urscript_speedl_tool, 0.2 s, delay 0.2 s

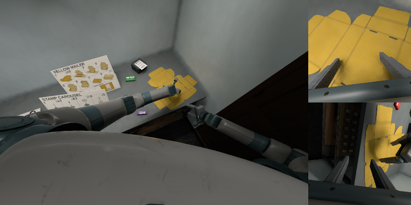R 277 806 341, -28 74 61, -30 -67 68, 64. L 166 847 567, 19 79 58, 95 1 -32, 118. Base. Camera 874, 0 89 45, 100 0 0

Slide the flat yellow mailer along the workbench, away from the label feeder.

speedl(in_tool([0.002, 0.000, -0.002, 0.00, 0.00, 0.00]), a=5) # right
rq_move(128) # right
speedl(in_tool([-0.002, 0.001, -0.002, 0.00, 0.00, 0.00]), a=5) # left
rq_move(20) # left
set_base([0.000, 0.000, 0.00])
